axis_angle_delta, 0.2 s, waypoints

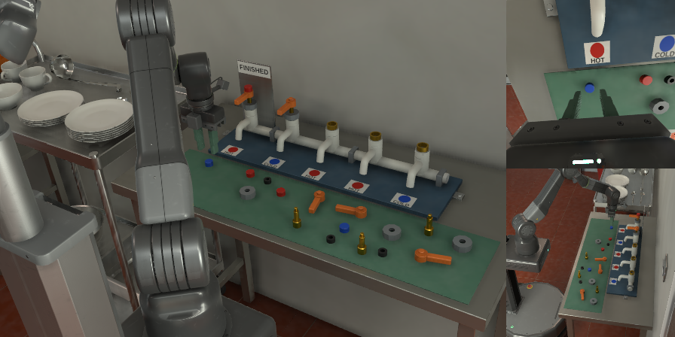R 559 335 57, 0 0 -100, 0 -100 0, 34. Base. Camera -482 -611 894, 66 51 -55, 56 -82 -9

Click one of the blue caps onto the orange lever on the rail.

position: -0.1 0.2 -0.6; rotation: 0.51 0.29 -0.81 0.2
base: 0.0 0.0 0.0
